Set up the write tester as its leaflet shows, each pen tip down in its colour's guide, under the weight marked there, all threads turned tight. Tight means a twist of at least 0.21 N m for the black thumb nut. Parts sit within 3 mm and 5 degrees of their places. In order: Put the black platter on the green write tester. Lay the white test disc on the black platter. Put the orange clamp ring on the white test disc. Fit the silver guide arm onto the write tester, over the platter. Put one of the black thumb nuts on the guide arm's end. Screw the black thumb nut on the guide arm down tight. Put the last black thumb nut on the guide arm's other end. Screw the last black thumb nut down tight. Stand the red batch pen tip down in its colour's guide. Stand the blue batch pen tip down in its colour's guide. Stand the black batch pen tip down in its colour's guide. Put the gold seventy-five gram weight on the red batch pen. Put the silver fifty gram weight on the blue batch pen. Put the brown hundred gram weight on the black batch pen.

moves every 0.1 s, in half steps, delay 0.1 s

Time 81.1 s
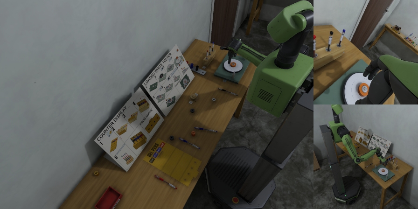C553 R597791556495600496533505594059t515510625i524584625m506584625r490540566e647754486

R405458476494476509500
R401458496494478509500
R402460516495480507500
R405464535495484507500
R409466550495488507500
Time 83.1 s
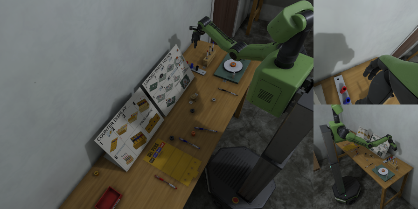C553 R537767577482597481497519598059t515510625i524584625m506584625r490540566e593729505

R500500500 B500500505
hold
hold
hold
R500500500
R500506500e500506500
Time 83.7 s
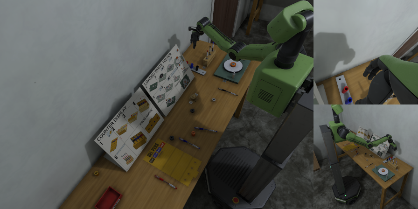C553 R535767576482597481497519598059t515510625i524584625m506584625r490540566e592729505

R500518500e500520500
R500534498e500534500
R500546500e500542498
R500552500e500544498
R500548500e500544500
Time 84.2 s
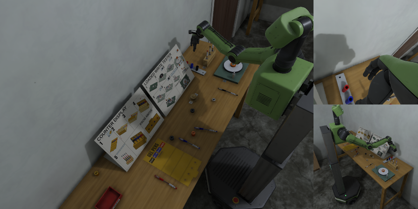C553 R535775576482597481497519598059t515510625i524584625m506584625r490540566e592735505

R498546500e500544500
R498542500e500544500
R500542500e500544500
R500542500e500544500
R500544500e500544500
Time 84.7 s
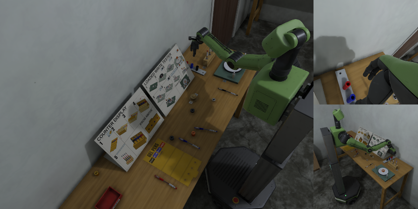C553 R535787576482597481497519598059t515510625i524584625m506584625r490540566e592747505

R500542500e500544500
R500542500e500544500
R500540500e500544500
R500532500e500542502
R500518500e500528502
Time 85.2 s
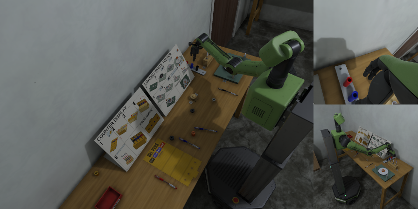C553 R535798576482597481497519598059t515510625i524584625m506584625r490540566e592758505

hold
hold
hold
hold
hold
R500502498t500507500i500491500m500492500
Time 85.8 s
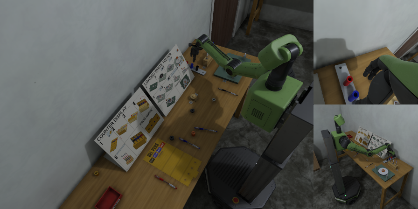C553 R535799576482597481497519598059t515510625i524584625m506584625r490540566e592762505

Rt500511500i500488500m500488500
Rt500511500i500489500m500489500
Rt500502500i500499500m500499500
Rt500507498i499496499m500497499r500500498
Rt500500499i499500500m500499500r500500501
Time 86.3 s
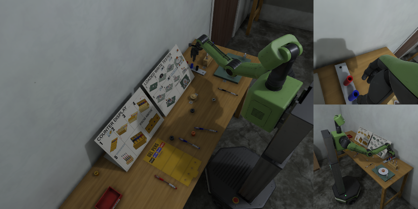C553 R535799576482597481497519598038t515520625i524573625m506574625r490540566e592762505

Rt500506499i500496500m500495499r500500499
R498502500t500499501i500500501m500499501r500500501
R497516495500498500500t500504500i500498500m500498500r500500499
R495530491500496500500t500498500i500501500m500501500r500500501
R494538489500496500500t500499500
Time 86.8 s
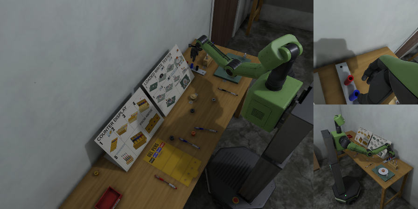C553 R535801575482597481496519598030t515525624i523570625m506570625r490540565e592762504

R493538491502496500500i500501500
R493540491500496500500
R493538493500496500500
R493530495500496500500
R497524495
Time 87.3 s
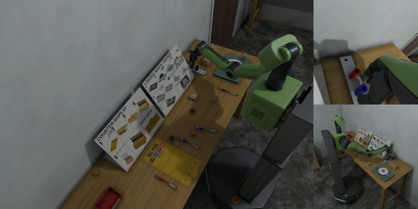C553 R533810573483597480492519598033t515523624i523571625m506571625r490540566e591765502

R499514496500498500500
hold
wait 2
Rt500504500i500496500m500496500
hold
Rt500504500i500496500m500496500
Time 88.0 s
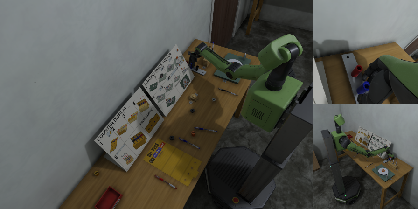C553 R533814573483597480491519598032t515524624i523570625m506570625r490540566e591766501

Rt500503500i500495500m500496500
Rt500503500m500496500
Rt500503500i500495500m500496500
Rt500503500i500495500m500496500
Rt500503500i500495500m500496500
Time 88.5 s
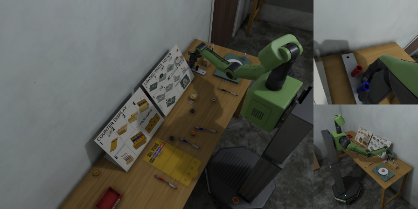C553 R533814573483597480491519598019t515529624i523563625m506563625r490540566e591766501

Rt500503500i500495500m500496500
Rt500501500i500499500m501500500
Rt500506498i499497499m500499499r500500499
Rt501512497i499495498m500496498r500500497
Rt501514495i499493497m500494497
Rt501513496r500500497
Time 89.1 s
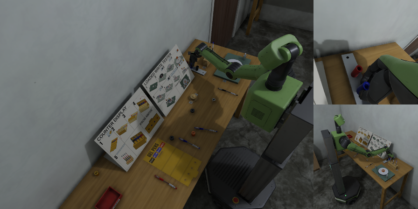C553 R533814573483597480491519598013t515532624i524560626m506561625r490540564e591766501

Rt501513496i499492498m500493498r500500497
hold
R500490500r500500497
R500472500
R502452500500502500500i498493497r500501497
R506436501500504500500
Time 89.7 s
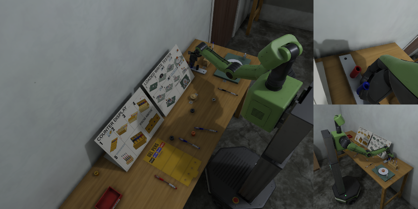C553 R533812573484597480491519598012t515532624i524559626m507560625r490540560e591766502

R512426502500506500500
R516418503500508500500m499493497r500501498
R518416503500508500500
R517418505500508500500
R519416505500508500500
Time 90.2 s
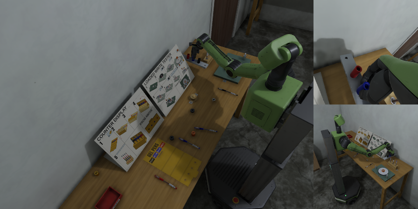C553 R536793573482597481496518598012t515532624i523559625m506560625r490542556e592763504

R519416505500508500500
R518420503498506500500
R518424503498504500500
R515434505500504500500
R512452504
